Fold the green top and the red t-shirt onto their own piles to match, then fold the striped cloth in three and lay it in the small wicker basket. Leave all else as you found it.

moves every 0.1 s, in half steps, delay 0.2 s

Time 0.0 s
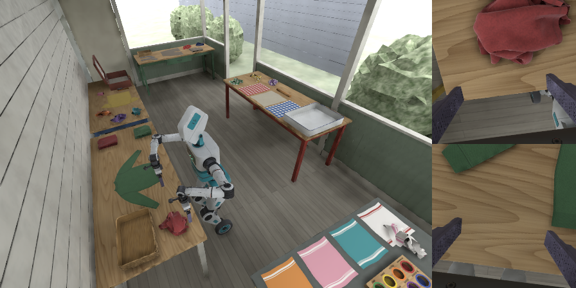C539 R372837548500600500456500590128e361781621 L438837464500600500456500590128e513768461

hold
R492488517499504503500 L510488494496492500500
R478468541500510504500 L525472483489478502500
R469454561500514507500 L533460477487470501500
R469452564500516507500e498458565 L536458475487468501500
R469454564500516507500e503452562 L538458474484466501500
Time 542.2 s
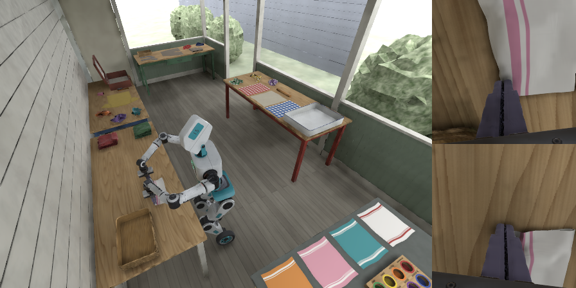C539 R337871571506600502593493537002e374784629 L360868513495600503593503537002e421793463

R503462505494500506500 L504464502
R505462504494500506500 L504466502
R504464502493500504500 L503468501498500501500e505474497
R504462502493500504500 L503468501
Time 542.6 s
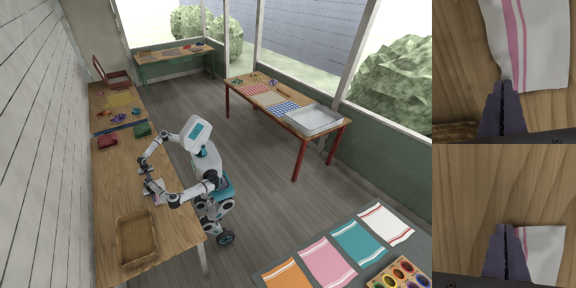C539 R337865572503600499593497537002e375781633 L361862513493600503593505537002e422791462

R505462504493500504500 L503466501499500503500
R505466504495500503500 L503470501
R502480503 L502482499
hold
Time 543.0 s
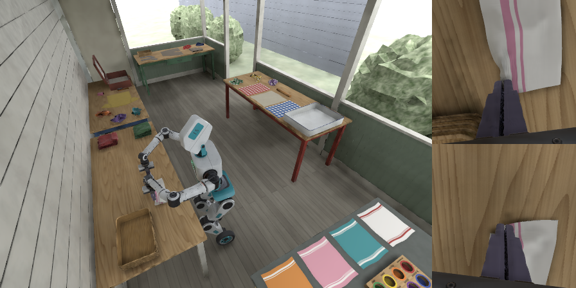C539 R338857573499600494593503537002e378778639 L362855513492600503593507537002e423786461

R500500500500500500500
hold
L501500502
hold
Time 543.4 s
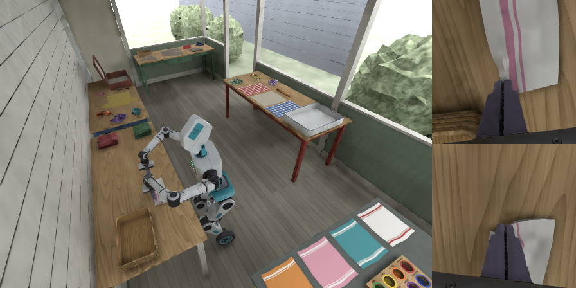C539 R338855573499600494593503537002e378777640 L362854513492600503593507537002e423785461

hold
hold
hold
hold
hold
hold
hold
hold
L501500502
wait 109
R501482502499500503500 L500482500498500501500
R501462502498500504500 L503466501
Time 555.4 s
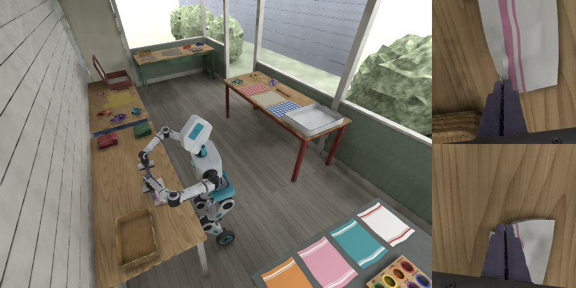C539 R338855573499600494593503537002e379777640 L362854513492600503593507537002e423785461

R502454503498500504500e511474510 L504458502499500503500
R502456503 L503458501
R501456502499500503500 L502458499
R503456501498500504500 L501458502498502501500
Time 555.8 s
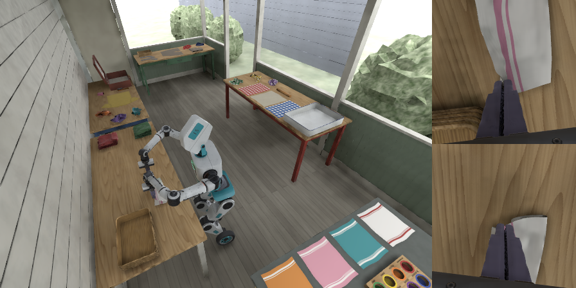C539 R339849574497600493593506537002e380773642 L362848514491600502593508537002e424782461

R504456502497500502500 L504460502
R502456503497500502500 L503460501499500503500
R501456502 L500458500
R503456501499500503500 L503458501e507474503
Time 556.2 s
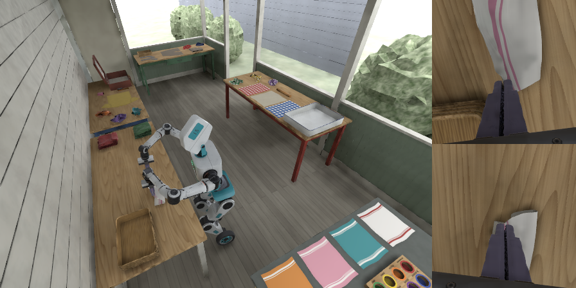C539 R339839574495599491593508537002e382770644 L363839514490599501593509536002e424778461

R504456502499500503500 L506456501498500501500
R505454504497500502500 L507456503499500503500
R505452504 L507456503
R505452504498500501500 L506454501
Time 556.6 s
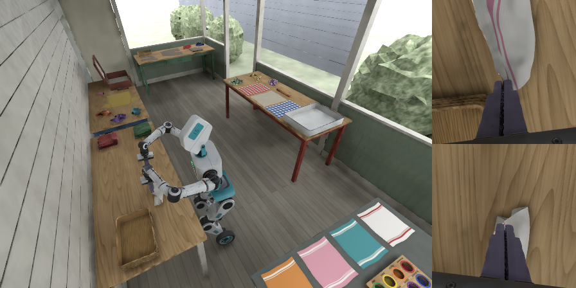C539 R340829575492599490592511537002e384766646 L364828514488599501593511536002e426772462

R507452503498498501500 L504454502499500503500
R507452503e511480503 L507454503
R505452504498500501500e511480503 L507454503
R507454503e511482503 L507456503501500502500
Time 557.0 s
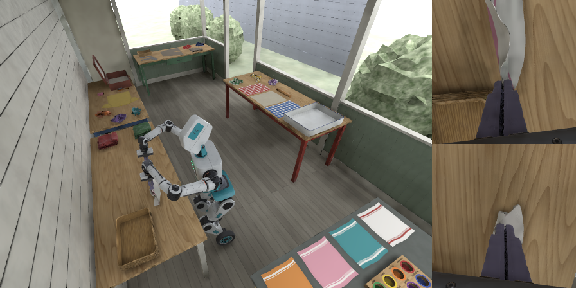C539 R341819575492599488592512537002e386763647 L365819514487599501592512536002e427769463

R507454503497500499500e510484501 L507456503
R506456501 L507458500
R504472502498500501500 L504472502
hold
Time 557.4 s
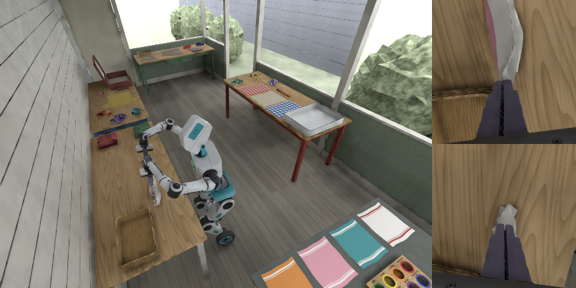C539 R342809576491599486592513537002e388759647 L366810515485599501592513536002e428764464

hold
hold
hold
hold
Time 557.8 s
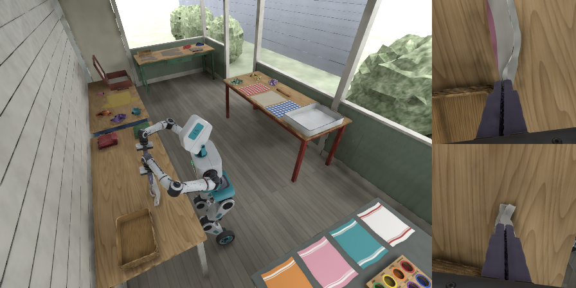C539 R343805576491598485592514537002e389758647 L367806515485599501592513536002e428763465

hold
hold
hold
hold
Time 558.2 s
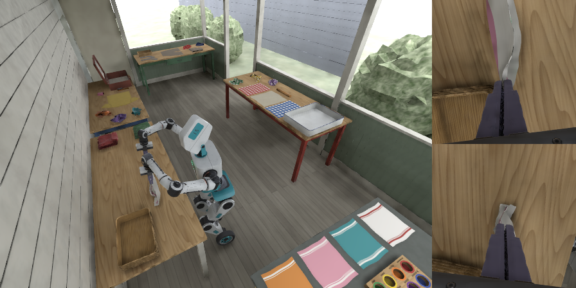C539 R343805576491598485592514537002e389758647 L367806515485599501592513536002e428763465

hold
hold
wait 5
R496480500498500501500 L496480498499500503500
R490460499498500504500 L494462494499500506500
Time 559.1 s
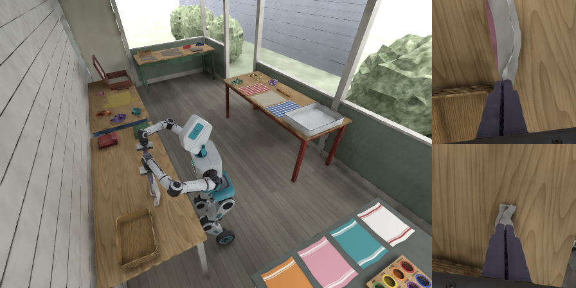C539 R343805576491598485592514537002e389758647 L367806515485599501592513536002e428763465

R490452499496500505500 L494452494498500508500e510474508
R492454498496500505500 L491454494e509474511
R491454501496500505500 L491454494499500506500e507476512
R490454499496500505500 L492454495499500506500
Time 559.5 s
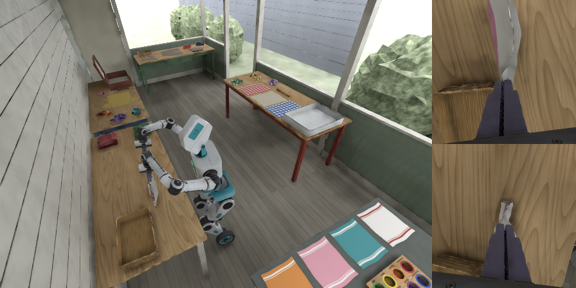C539 R341798576488598483592517536002e389756646 L366798514481598500592518536002e429760466

R490454499496500505500 L492454495499500506500
R490454499496498505500 L492454495499500506500
R490454499496500505500 L492456495499500506500
R490454499497500507500 L490454495497500507500
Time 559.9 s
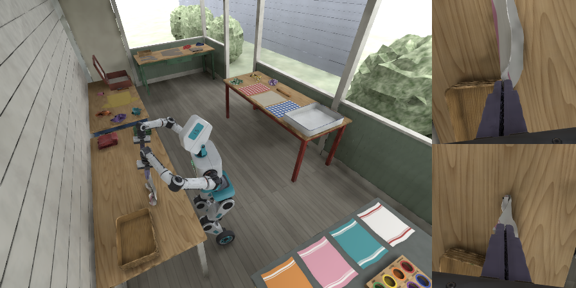C539 R339786576485597480591522536002e391753644 L364787513477597500591521536002e431754470

R483454496497500507500 L486454492498500508500
R478456495495500508500 L480456491496500509500
R474458492496500509500 L477458489496500509500
R475458494496500509500 L477458489496500509500
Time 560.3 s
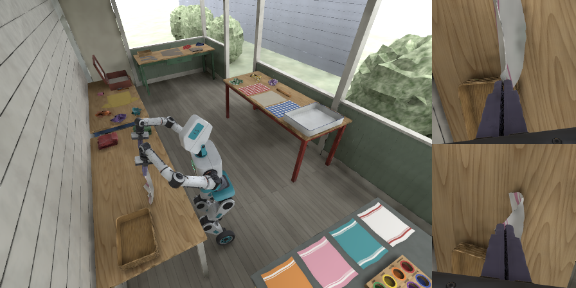C539 R336777576481596477590526536002e391750641 L361778512473596499590526536002e431751473

R477458493498500508500 L477458489496500509500
R476456491496500509500 L477458489496500509500
R474456492497500511500 L477456489496500509500
R475456494497500511500 L477456489496500509500
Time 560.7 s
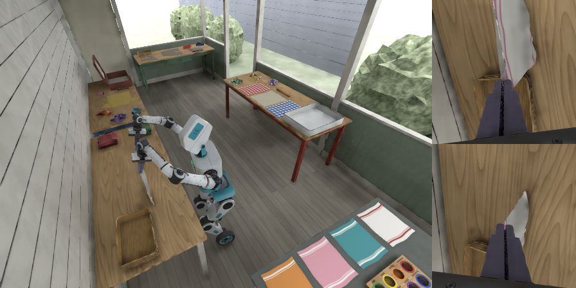C539 R330767574475593475587533535002e392746634 L355768509466594496588533535002e432747479

R475456494496500509500 L478456490495500508500
R477460493496502509500 L479460489495500508500
R485476495 L487476494497500507500
hold
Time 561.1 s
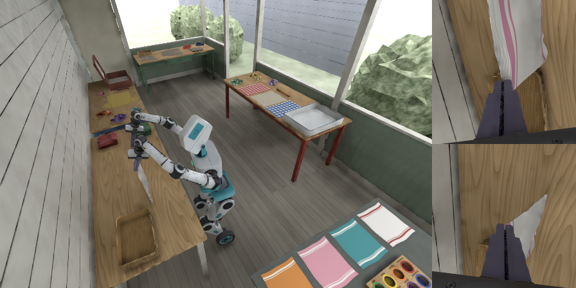C539 R325758573468591472585540534000e393743627 L351758507461592494586539534002e432743488

hold
hold
hold
hold
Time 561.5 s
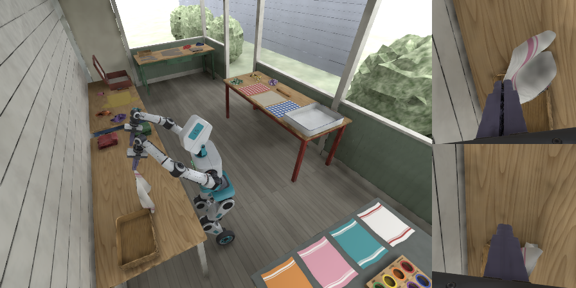C539 R324757572467590473585541534000e393743626 L350757507459591493585541533002e432743488

hold
hold
hold
hold
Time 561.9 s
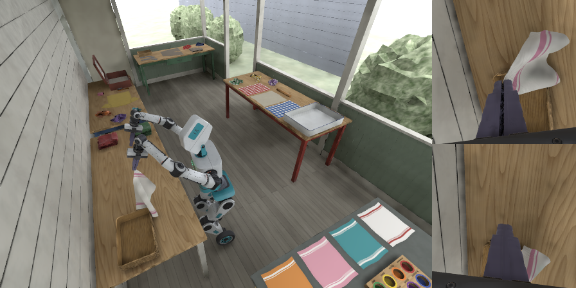C539 R324757572467590473585541534000e393743626 L350757507459591493585541534002e432743488

hold
hold
hold
hold
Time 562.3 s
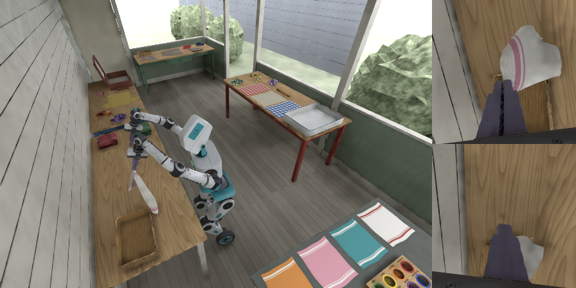C539 R324757572467590473585541534000e393743626 L350757507459591493585541534002e432743488

hold
hold
hold
hold
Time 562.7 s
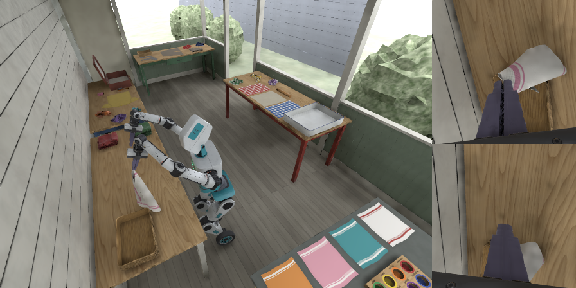C539 R324757572467590473585541534000e393743626 L350757507459591493585541534002e432743488

hold
hold
hold
hold
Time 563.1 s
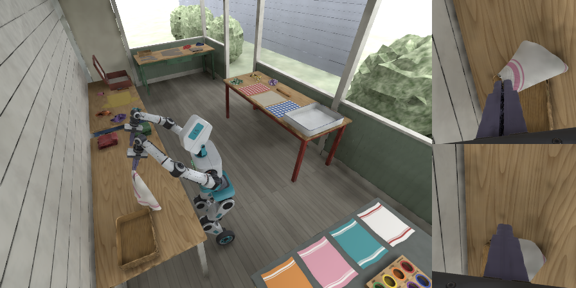C539 R324757572467590473585541534000e393743626 L350757507459591493585541534002e432743488

hold
hold
hold
hold
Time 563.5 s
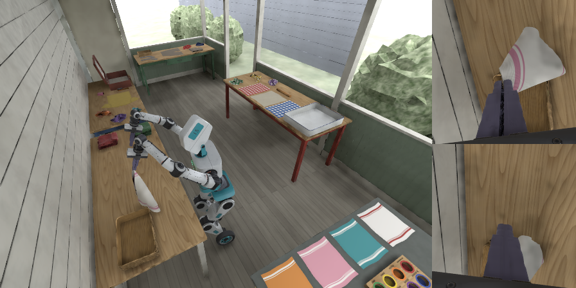C539 R324757572467590473585541534000e393743626 L350757507459591493585541534002e432743488

hold
hold
hold
hold
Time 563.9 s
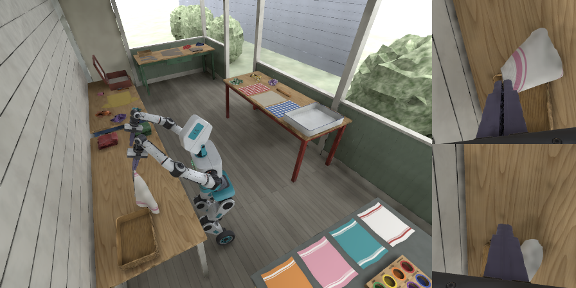C539 R324757572467590473585541534000e393743626 L350757507459591493585541534002e432743488

hold
hold
hold
hold
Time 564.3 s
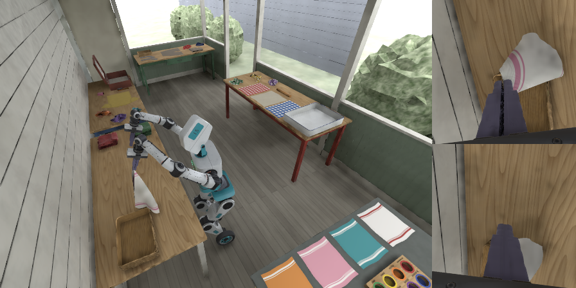C539 R324757572467590473585541534000e393743626 L350757507459591493585541534002e432743488

hold
hold
hold
hold
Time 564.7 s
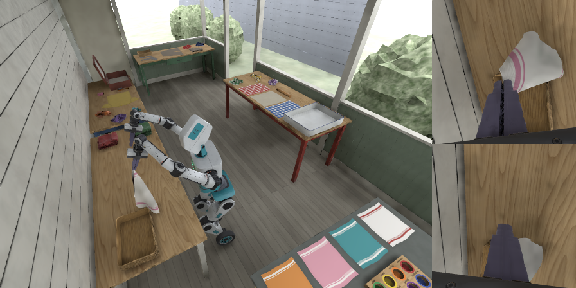C539 R324757572467590473585541534000e393743626 L350757507459591493585541534002e432743488

hold
hold
hold
hold
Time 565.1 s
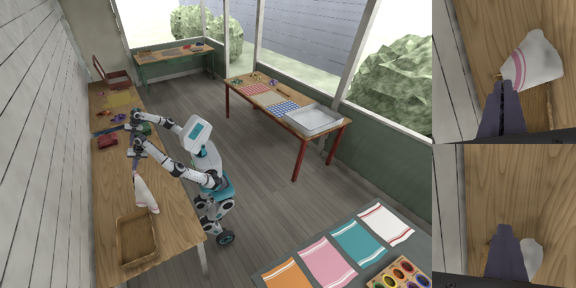C539 R324757572467590473585541534000e393743626 L350757507459591493585541534002e432743488

hold
hold
hold
hold
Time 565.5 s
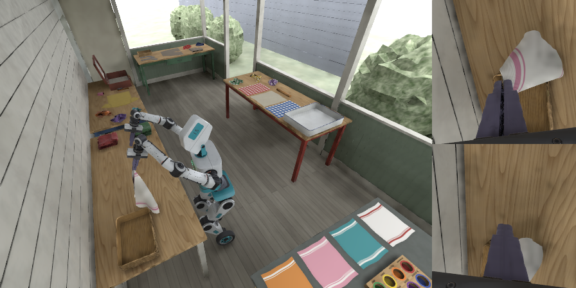C539 R324757572467590473585541534000e393743626 L350757507459591493585541534002e432743488

hold
hold
hold
hold
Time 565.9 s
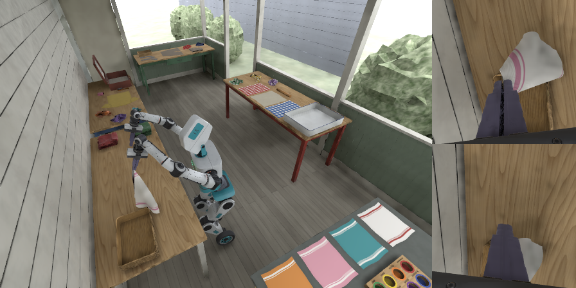C539 R324757572467590473585541534000e393743626 L350757507459591493585541534002e432743488

hold
hold
hold
hold
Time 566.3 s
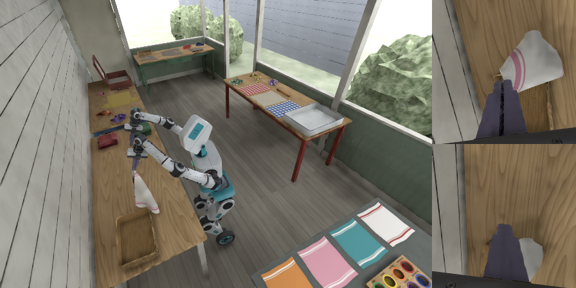C539 R324757572467590473585541534000e393743626 L350757507459591493585541534002e432743488

hold
R506512501494498494500 L505496504499510503500
R511524503490498487510 L510492508500518507500
R512530504488498484507 L510490508501522509500
R513528502486498485508 L511490507502522508500
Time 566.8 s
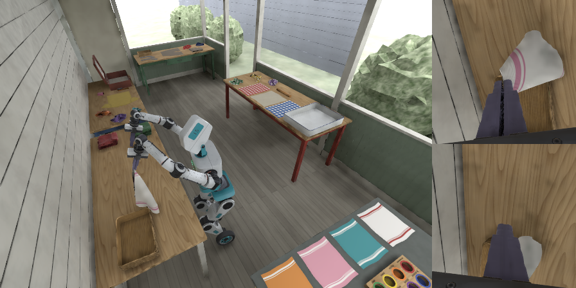C539 R325758572470590470586540533000e393744627 L351757507457590495586542529002e432743487

R512528504486498485500 L512490509501522506500
R512528504488498484500 L512490512501522506500
R511528503488496484500 L511490510501522506500
R513528502486498485504 L511490507501520509500
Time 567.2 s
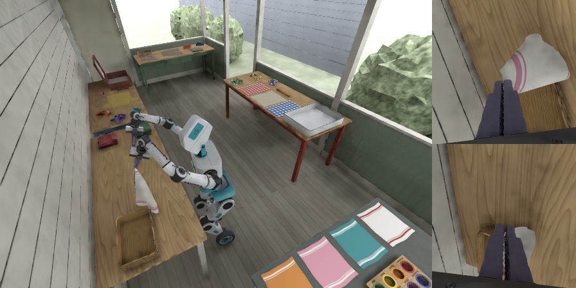C539 R328765573481590461589533531006e390748634 L353755509452588503587547515002e435744478

R512528504486498485500 L511490510501520509500
R512528504486498485500 L513490510500522507500
R511528503487498482500 L512490512501522506500
R514528503488496484503 L512490509501522506500
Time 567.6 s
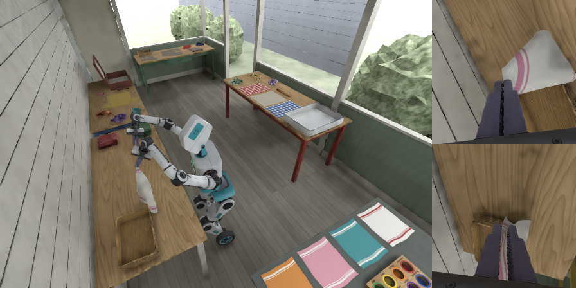C539 R330771574491587451592526530010e388754640 L356753511448584511585552502002e437745472

R514526503486496485500 L512490509501522506500
R512526504486498485500 L512490509501522509500
R511526503488498484500 L512490512501522509500e511504479
R511526503488498484503 L512490509500522507500
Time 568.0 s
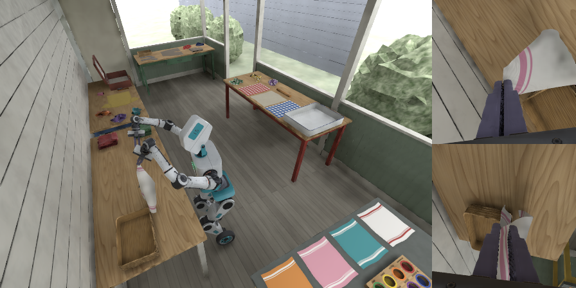C539 R333777574503582443594517529013e386760645 L358750513446582521581557488002e438747467

R512526504486498485500 L512490509500522507500
R512526504486496485500 L513490510502520508500
R512526504488496484500 L513490510502520508500
R512526504488498484504 L514490508500522507500
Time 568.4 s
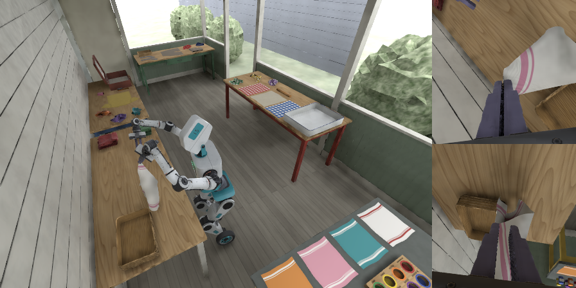C539 R336782575513575435595509529016e385767650 L361748515445578530575562476002e439749463

R512526504486498485500 L512490509500522507500
R512524504487498487500 L513490510501522506500
R511520498489494490500 L511492510503522505500
R510514494491492494503 L509492506503522505500
